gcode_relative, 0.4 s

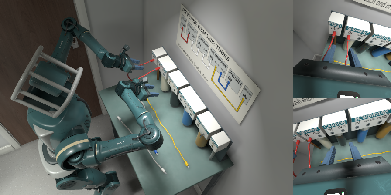R 508 -17 255, 82 0 -57, 1 -100 0, 44. L 515 183 256, 82 1 -57, 1 -100 0, 42. Base. Camera 112 -727 1339, 26 52 -82, 90 -44 0

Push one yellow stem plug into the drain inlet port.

T1 G91 G1 X0.0 Y-0.5 Z-0.1
T2 G91 G1 X-1.0 Y-0.4 Z0.0 A0.1 B-0.1 C0.0 S44.6
